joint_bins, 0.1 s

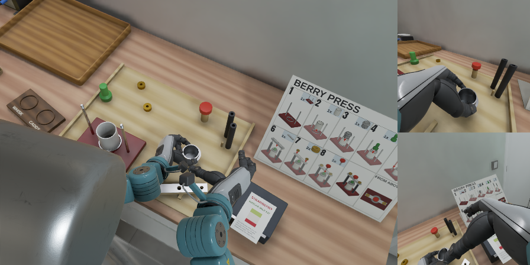R joints 5 19 -42 144 -22 -85 104, 388 -80 260, 52 61 -60, 74 -67 -3, 96, tips 15 -12 123, 21 106 124, 4 106 125. L joints 9 6 -45 92 -40 -60 124, 473 35 63, 56 -47 -68, -65 -76 0, 27, tips 15 -16 124, 15 -73 125, 6 -43 67. Torso joints 447. Camera 50 -179 960, 47 21 -86, 49 -87 5

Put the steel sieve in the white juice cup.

128 128 128 128 128 128 128 255 128 128 128 128 128 128 128 128 128 129 128 128 137 131 119 122 33 128 128 128 128 128 128 128 128 128 128
